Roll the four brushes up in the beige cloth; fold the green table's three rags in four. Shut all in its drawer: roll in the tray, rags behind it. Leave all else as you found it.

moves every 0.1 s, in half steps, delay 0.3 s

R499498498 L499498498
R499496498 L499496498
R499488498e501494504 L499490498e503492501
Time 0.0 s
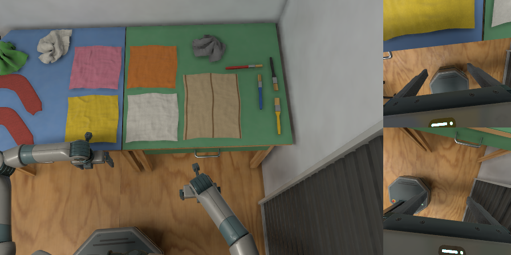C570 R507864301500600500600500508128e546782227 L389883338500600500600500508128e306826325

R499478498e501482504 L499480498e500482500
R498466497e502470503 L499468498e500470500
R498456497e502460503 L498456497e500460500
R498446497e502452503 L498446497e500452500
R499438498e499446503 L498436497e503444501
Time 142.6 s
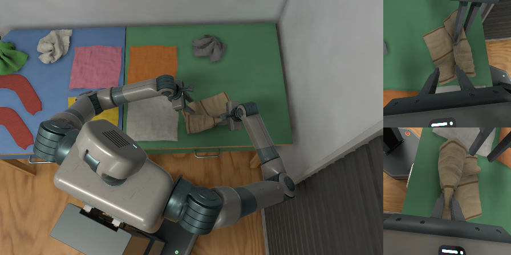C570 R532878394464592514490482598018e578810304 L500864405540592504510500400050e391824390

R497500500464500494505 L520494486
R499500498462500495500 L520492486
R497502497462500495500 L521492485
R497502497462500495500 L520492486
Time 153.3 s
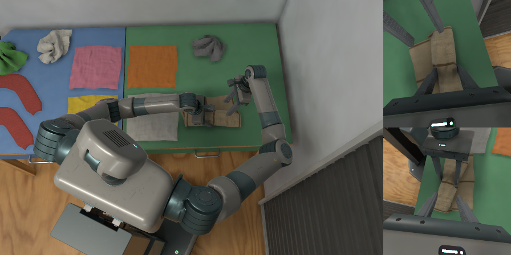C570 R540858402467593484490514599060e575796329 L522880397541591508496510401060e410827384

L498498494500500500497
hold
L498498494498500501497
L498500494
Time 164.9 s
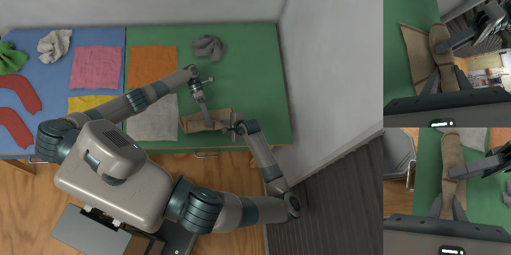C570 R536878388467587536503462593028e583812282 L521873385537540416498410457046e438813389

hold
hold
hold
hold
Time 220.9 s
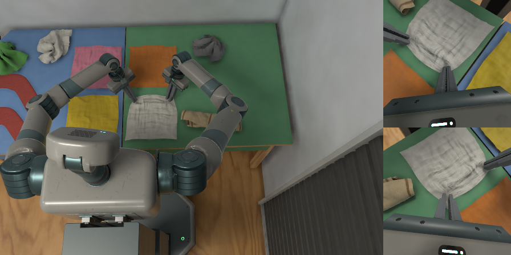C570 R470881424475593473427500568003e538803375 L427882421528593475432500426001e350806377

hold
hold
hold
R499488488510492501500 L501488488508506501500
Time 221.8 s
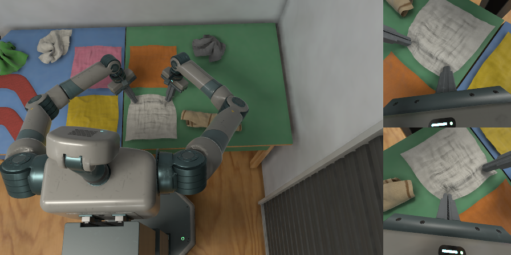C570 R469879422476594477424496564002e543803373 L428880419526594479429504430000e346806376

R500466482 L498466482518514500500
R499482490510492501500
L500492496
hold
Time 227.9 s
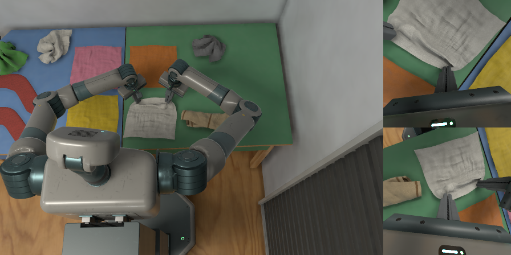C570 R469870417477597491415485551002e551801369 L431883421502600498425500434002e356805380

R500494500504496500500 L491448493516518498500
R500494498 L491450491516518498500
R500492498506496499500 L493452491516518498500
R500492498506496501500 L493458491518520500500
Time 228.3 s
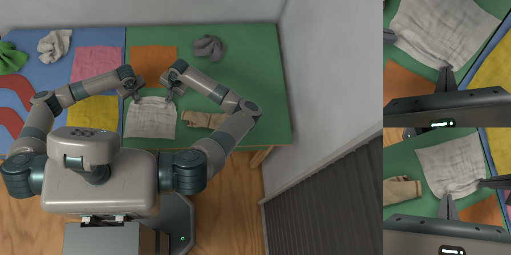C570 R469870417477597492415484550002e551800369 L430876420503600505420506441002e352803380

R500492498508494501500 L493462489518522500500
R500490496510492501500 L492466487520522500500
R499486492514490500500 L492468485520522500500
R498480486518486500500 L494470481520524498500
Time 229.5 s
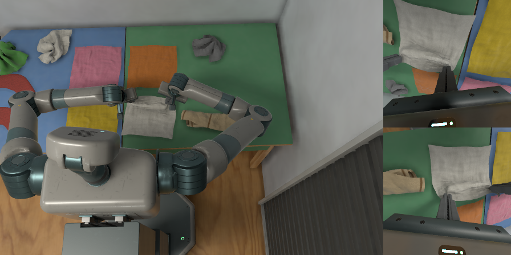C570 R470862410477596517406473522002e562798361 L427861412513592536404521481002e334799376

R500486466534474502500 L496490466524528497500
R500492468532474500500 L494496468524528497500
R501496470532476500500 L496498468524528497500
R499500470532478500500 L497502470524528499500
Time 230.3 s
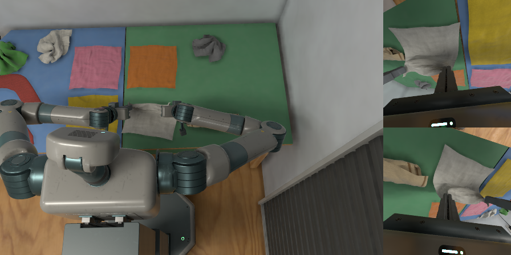C570 R470859400467583545405472483002e574798345 L426859402529579554404522518002e322800367

R499514470530478501500 L497514470524528497500
R499516470530476501500 L497518470524528497500
R499520470532476498500 L497520472526528499500
R499522470532478498500 L499522470526528499500
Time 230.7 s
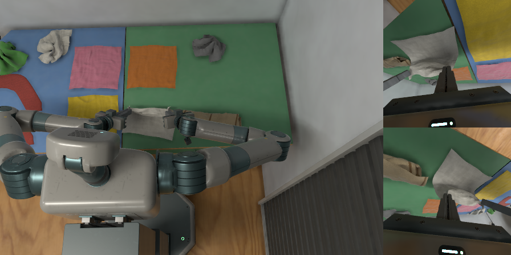C570 R470861395461575554409476467002e578799336 L426861397539570559409519537002e316801361

R499524472530480501500 L497522472524528499500
R499516478520486500500 L498516478518520498500
hold
R497500494504496500500
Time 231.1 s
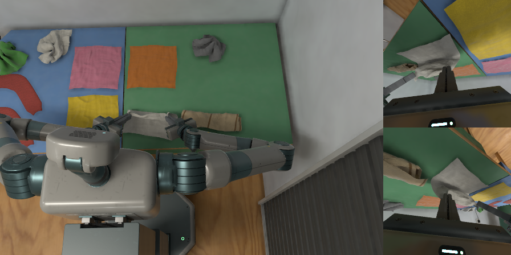C570 R470864390454564561414484452002e580800327 L425864393549561562416513553002e310803354

hold
hold
hold
R497506488508498501500 L495504494506506499500
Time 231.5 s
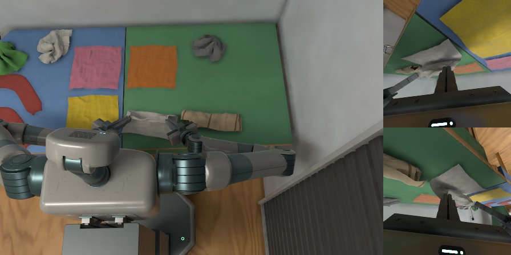C570 R470866389451562562416486448002e581801324 L425866391553558562419512558002e308803351

R496512478514498502500 L493512491512514497500
R495520470521496504500 L490520487517518494500
R495520470525496505500 L490522485519520492500
R493522473525496505500 L490524485521522492500
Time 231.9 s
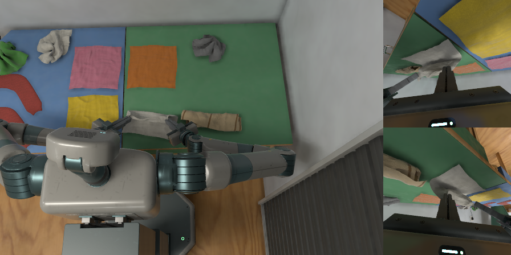C570 R470867388451559564416488447002e581802322 L425866391554557562421511560002e307803350

R495526474525496505500 L490524487521522492500
R496530478525496505500 L493528489521522492500e483512456
R496532482525496505500 L493530491519522492500
R496534484525496505500e473536439 L495534491519520492500
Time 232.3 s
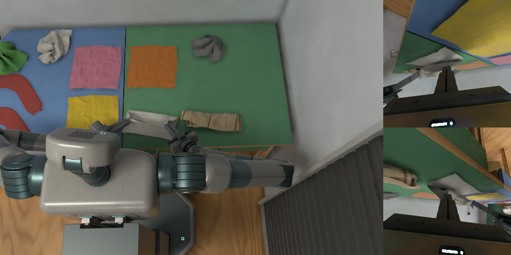C570 R469870384448549570418493443002e579807311 L423870389564547561429507570002e303804342

R496534484523496503500 L495534491519520492500
R499526488516498502500 L495528493513514494500
hold
hold
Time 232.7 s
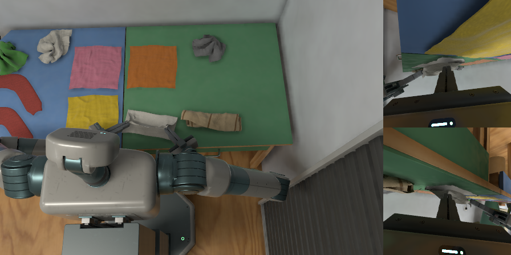C570 R468876381445537575419498441002e575813300 L423876388573537557438502578002e302808334

hold
hold
hold
hold
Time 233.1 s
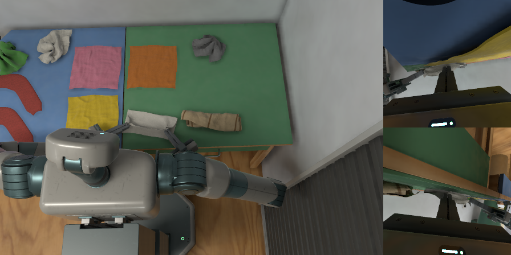C570 R468878380444534576419500441002e573814298 L422878388576534556440500580002e302810332

R500498498500500500510 L500498498500500500510
R500498498500500500506 L500498498500500500507
hold
R502498496500500500506 L500498496500500500506
R502496496500500500514 L498496496500500500512
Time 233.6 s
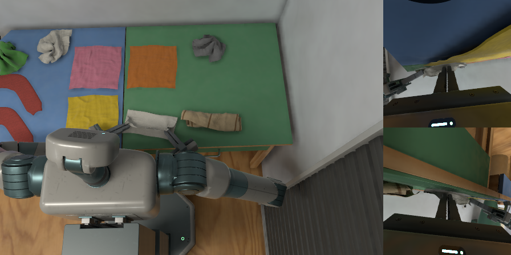C570 R468878380444534576419500441012e573814298 L422878388576534556440500580010e302809332

R503496494 L495496494
R503496494500500500505 L493496495500500500505
R507494489 L491494491
R510488485500500500505 L486488487500500500505
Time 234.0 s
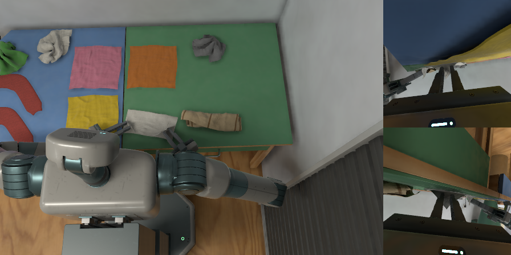C570 R468878380444534576419500441020e574814298 L422878387576534556440500580020e301809332

R517480476 L478480480
R522474467502500500504 L469474475500500500505
R527468459 L462468470
R529464456 L458466469
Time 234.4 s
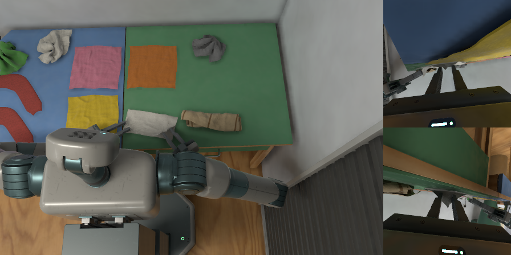C570 R470876378444534576419500441030e575812296 L420876386575534556440500580030e299808330

R522472467500500500500 L469472475
hold
hold
hold
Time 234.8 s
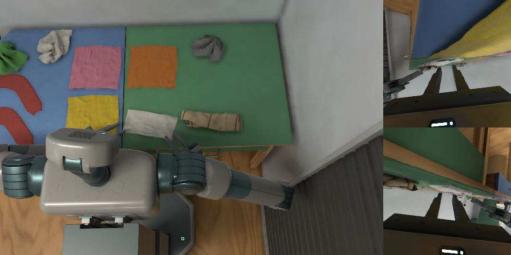C570 R474872372444534576419500441034e580806293 L414872381575534556440500580035e293802326

R500498498 L500498498
hold
hold
hold
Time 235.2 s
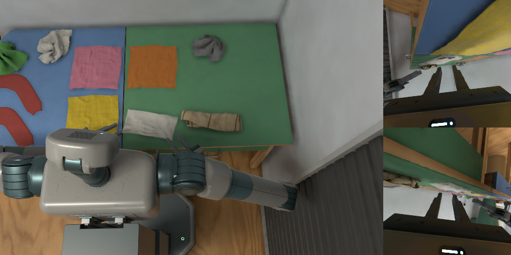C570 R475871371444534576419500441034e581805293 L413871381576534556440500580035e293802325

R502500498
hold
hold
hold
R505492509494506501500 L505494507496492504500e505496524
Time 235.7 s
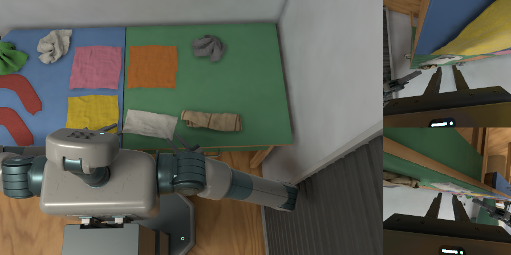C570 R475871371444534576419500441034e581805293 L413871380576534556440500580035e293802325

R510486521488512501503 L508492515491484511500
R516480534482520500500 L513490523484478516500
R518482538480522500500 L515494524480474520503
R517480542478524501500 L515494524478474521500
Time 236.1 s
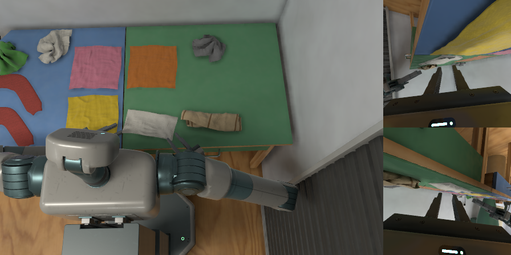C570 R476870372446536576418498443035e581805294 L413870382573536558437501578035e293801328

R517480542478524501500 L517496522476472521500
R517480546476524501500 L515496522476472521500
R517482546476524501500 L516494520476472519500
R518484548476526503503 L516494520478472517500
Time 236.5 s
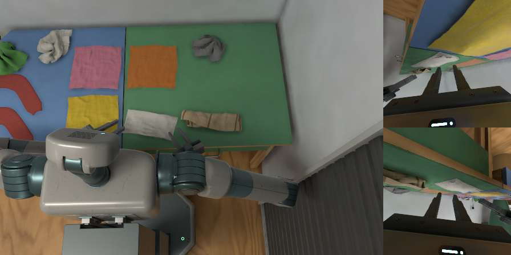C570 R479867380456545578411491455037e582804299 L416869386559551563426501568038e298801339

R516484549476526503500 L518494520478472517500
R514486549476526501500 L520494518478470515503
R516488551476526501500 L520494518478470515500
R514490553476526501500 L520494518479470512500
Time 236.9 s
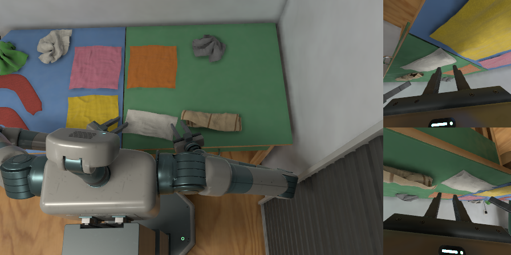C570 R482864387466554577406486468040e581805307 L418868390545563564417502556038e308804350

R514492555476526501500 L520494516479472510500
R515492557476526501500 L520494514481472510500
R513492557476526501500 L520494514481470508500
R513492559476526501500 L521494512481470508500
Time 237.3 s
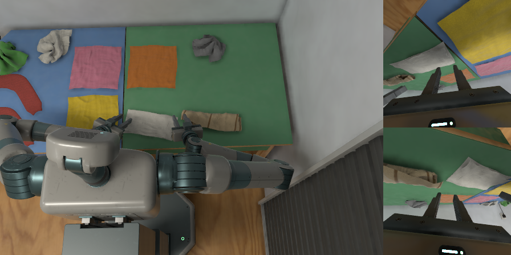C570 R484863396476564573403482485040e577808316 L422867393529574561409501541041e320808359

R513492559474526501500 L521496510483470506503
R513494561474528501500 L521496508482472504500
R511494563474528501500 L521498506484472504500
R511492563474528501500 L523496505486470502500
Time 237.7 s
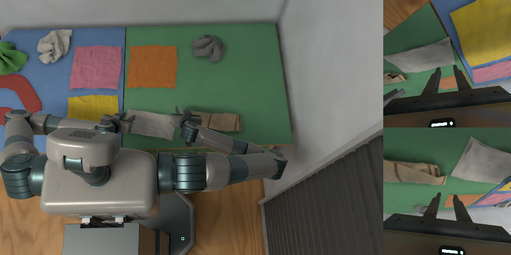C570 R487862407488575565402480504040e572810328 L426867396514582555403500523044e332811365

R511492565474528503500 L523498503486470502500
R511492565474528503500 L524498501488470499500
R510494567474528501500 L524498501488472499500
R510494569474528501500 L524498499488470497500
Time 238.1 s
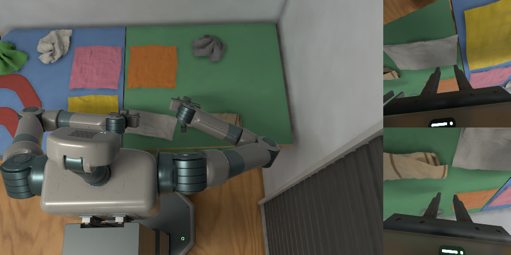C570 R489861417495583555404481521040e565811340 L429867397505586550400500509044e343814367

R510494571474528501500 L522500499488470497500
R510494571474528501500 L524500497487470495500
R508494572474528501503 L524500499487470493500
R508494574474528501500 L524500497487470493500
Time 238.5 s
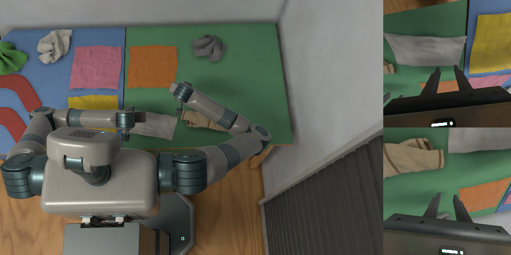C570 R491861430503591540410485541040e557810353 L434867398496590542401501489044e352817368

R509494576474530501500 L524502497487468491500
R509496577474530501500 L526502495487468491500
R509496579474530501500 L528502495487468491500
R507496562480522500500 L528502495485468492500
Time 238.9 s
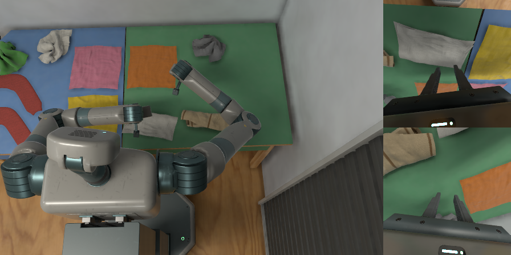C570 R493861441507596526417491555043e547808366 L438867398493593536403502474044e360820367

R502494536 L527504493485468492500e540506495
L529502493487466489500e533496506
R498496500500502500500 L529502493487466491500e528486517
L531502492487466491500e525482523
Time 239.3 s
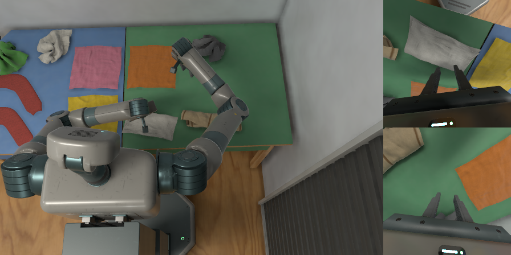C570 R494860454509599510427500568043e536803377 L443868397492597525411504454044e367822366

L531504492487466491500e525480523
L533506492487466491500e523480524
L533504492487466491500e523480524
L533504492485466492500e523480524
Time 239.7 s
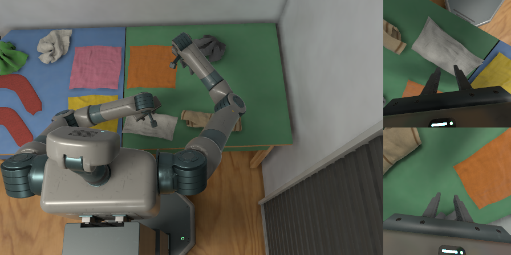C570 R494860454509599510427500569043e536802377 L448869396492598516422504437044e372820368

L535504490485466492500e525480521
L539506488487466493500e526478519
L541508485489466495500e531488511
L544510481493464495500e538502496
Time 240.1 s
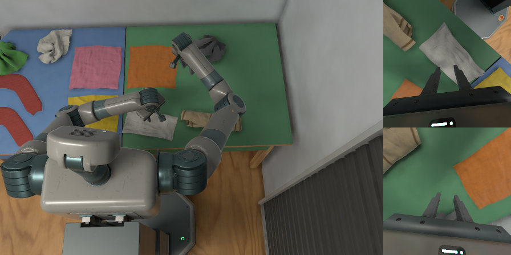C570 R494860454509599510427500569043e536803377 L454870395495600506436501423044e376816372

L547512474495462494500
L549516468500462496500
L552518462502462498500
L554520460502460498500
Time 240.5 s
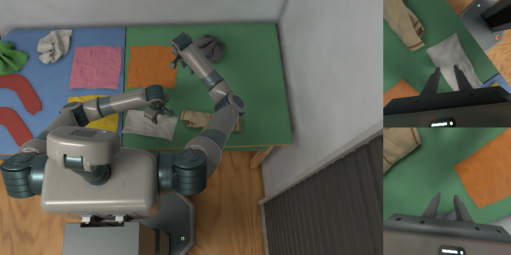C570 R494860454509599510427500569043e536802377 L462872393497600500454499411044e382816372

L558520459502460498500
L546516467502468498500
hold
L509502491502492500500
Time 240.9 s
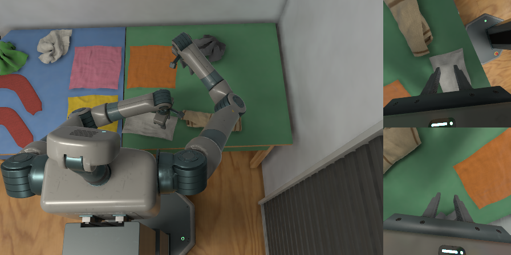C570 R494860454509599510427500569043e536802377 L470875387498600500472499404044e391820366

hold
hold
hold
hold
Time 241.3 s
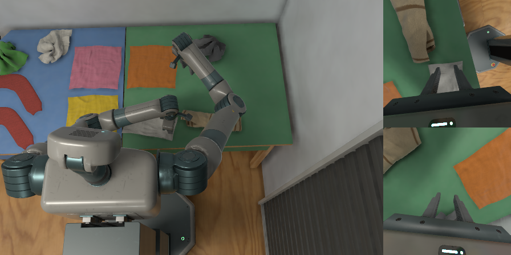C570 R494860454509599510427500569043e536802377 L474876384498600501483500401044e394822364

hold
L496508500
L493518505
L493526505
L493524505
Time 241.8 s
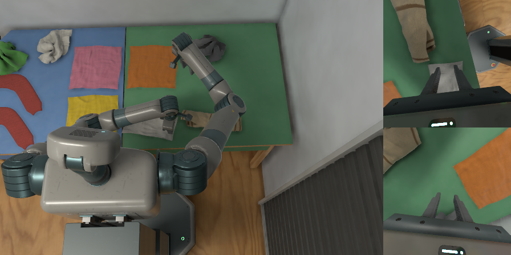C570 R494860454509599510427500569043e536802377 L474877384498600501483500401044e394822364

L496520502
L496518500
L498514498
L498510498
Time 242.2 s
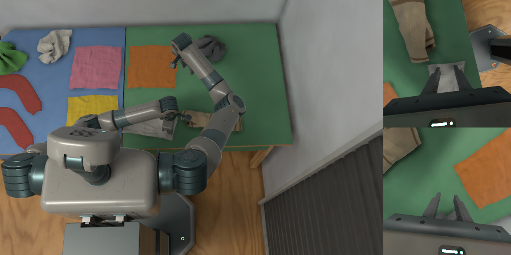C570 R494860454509599510427500569043e536802377 L474881385498600501483500401044e393823363

L498506498
hold
hold
L498506498500500500493
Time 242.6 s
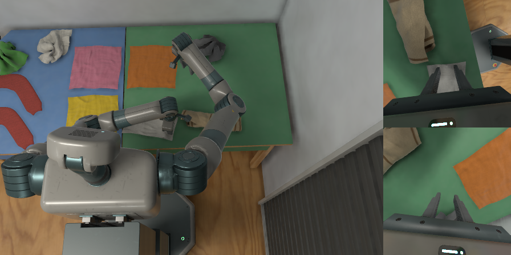C570 R494860454509599510427500569043e536802377 L474882385498600501483500401044e393823363

hold
hold
hold
L498506498500500500494
hold
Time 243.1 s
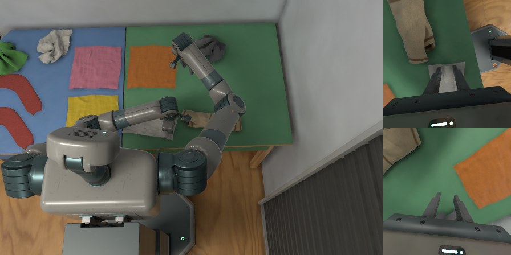C570 R494860454509599510427500569043e536802377 L474882385498600500483500401037e393823363

L498506498500500500494
hold
L496506498500500500494
hold
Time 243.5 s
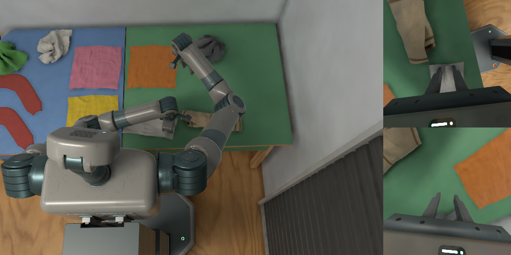C570 R494860454509599510427500569043e536802377 L474882385498600500483500401026e393823363

L496506498500500500494
hold
L496506496500498502494
hold
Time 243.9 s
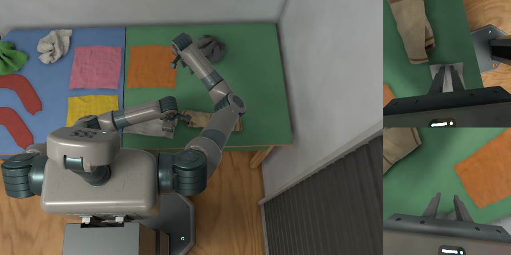C570 R494860454509599510427500569043e536802377 L474883385499600500483500401015e393823363

L498506496500500502497
hold
L496506496500500500497
hold
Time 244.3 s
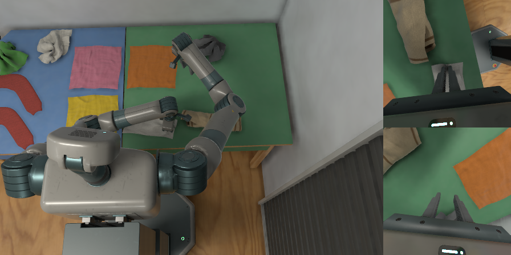C570 R494860454509599510427500569043e536802377 L474882385498600500484500401004e393823363

hold
hold
hold
hold
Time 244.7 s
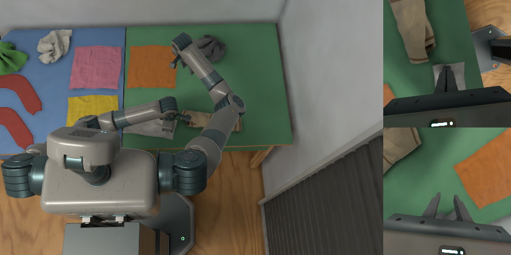C570 R494860454509599510427500569043e536802377 L474883386499600500484500401002e393823362

L488494497499500494500
L480482498498500486500
L474472501498500480500
L472464501498498478500
L472462501496498478500
L474462501496498478500
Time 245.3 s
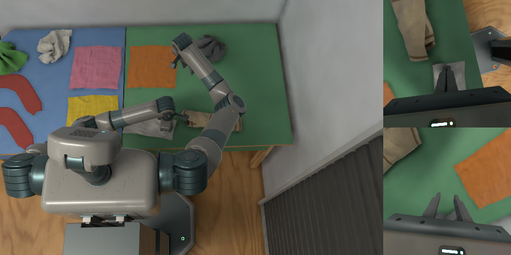C570 R495860454509599510427500569043e536802377 L471881386505600500484501401002e387824362

L474464503496498478500
R500498498 L474466501498500480500
L480474500498500484500
hold
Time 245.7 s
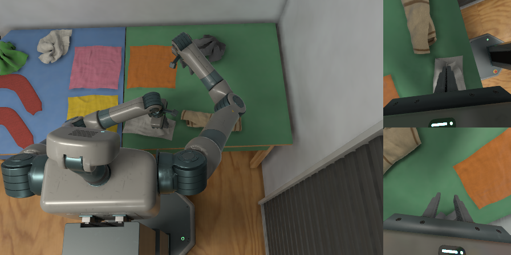C570 R494860454509599510427500569043e536802377 L467874386518598497485500401002e377826361

L496494498
hold
hold
hold
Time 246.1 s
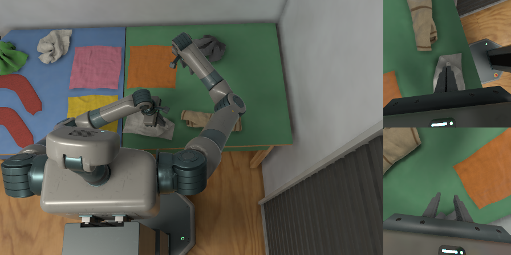C570 R494860454509599510427500569043e536802377 L465872386524597497485500401002e371826360

L510512497502500514500
L522524496505500528500
L530532495506500536500
L530530495506500536500
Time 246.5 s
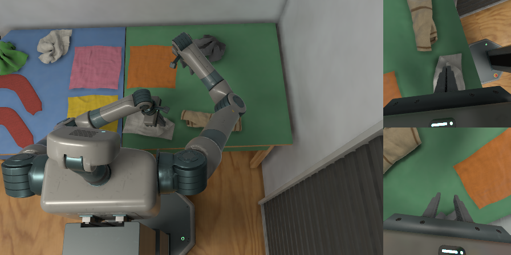C570 R494860454509599510427500569043e536802377 L465872386523597497485500401002e372826360

L526528495505498528500
L520524496504500520500
L514524496
L512522497
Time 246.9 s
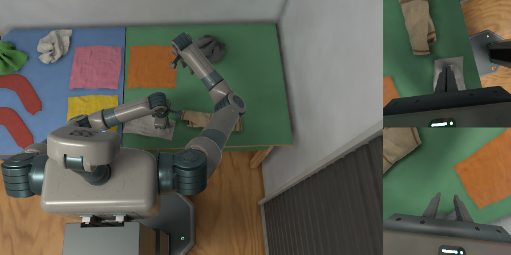C570 R495860454509599510427500569043e536802377 L471878386501600499485500401002e387823363

L510520497
L508514497500500500510
L504508498500500500509
hold
